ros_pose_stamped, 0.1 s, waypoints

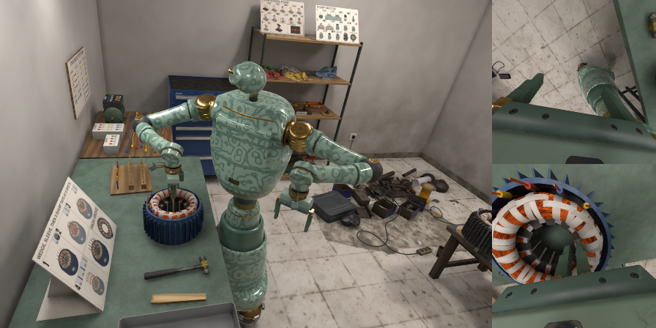R 374 -175 943, -1 0 -100, -73 -69 0, 10. L 339 358 1040, -1 -1 -100, 0 -100 1, 110. Base. Camera 1245 585 1772, -78 -38 -49, -49 86 11
right_pose: {position: {x: 0.3743, y: -0.1752, z: 0.9433}, orientation: {x: -0.919, y: 0.395, z: 0.004, w: 0.001}}
right_gripper: {position: 0.0099}
left_pose: {position: {x: 0.3387, y: 0.3582, z: 1.0399}, orientation: {x: 1.000, y: 0.001, z: -0.003, w: 0.003}}
left_gripper: {position: 0.1100}
base: {forward: 0.0000, left: 0.0000, turn_left: 0.000}

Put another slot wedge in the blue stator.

right_pose: {position: {x: 0.3745, y: -0.1787, z: 0.9899}, orientation: {x: -0.920, y: 0.392, z: 0.001, w: -0.003}}
left_pose: {position: {x: 0.3377, y: 0.3583, z: 1.0394}, orientation: {x: 1.000, y: 0.000, z: -0.005, w: 0.001}}
base: {forward: 0.0002, left: 0.0001, turn_left: 0.001}
